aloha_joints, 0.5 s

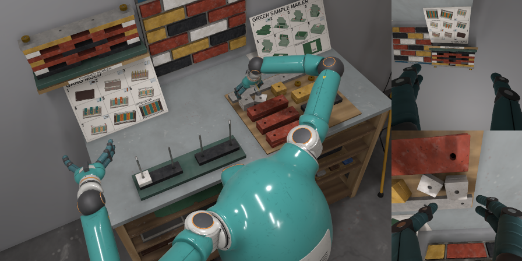R joints 92 93 -90 103 86 -62 -39, 507 -444 111, 33 -10 -94, 31 95 0, 72, tips 0 -45 145, 12 44 146, -12 44 146. L joints 94 131 -61 125 -51 26 83, 433 348 460, 88 -41 -24, 42 91 0, 126, tips 0 75 145, 12 -74 147, -12 -74 147. Torso joints 475. Base. Camera -426 519 1421, 54 -37 -76, -65 -75 -10
[1.635, 2.280, -1.072, 2.182, -0.885, 0.450, 1.446, 1.00, 0.000, 0.075, 0.145, 0.012, -0.074, 0.147, -0.012, -0.074, 0.147, 1.604, 1.620, -1.562, 1.791, 1.493, -1.075, -0.679, 0.57, 0.000, -0.045, 0.145, 0.012, 0.044, 0.146, -0.012, 0.044, 0.146, 0.475, 0.000, 0.000, 0.000]

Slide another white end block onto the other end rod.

[1.635, 2.280, -1.073, 2.182, -0.884, 0.450, 1.445, 1.00, 0.000, 0.075, 0.145, 0.012, -0.074, 0.147, -0.012, -0.074, 0.147, 1.502, 1.570, -1.589, 1.778, 1.411, -0.963, -0.627, 0.42, 0.000, -0.036, 0.145, 0.012, 0.035, 0.146, -0.012, 0.034, 0.146, 0.475, 0.000, 0.000, 0.000]
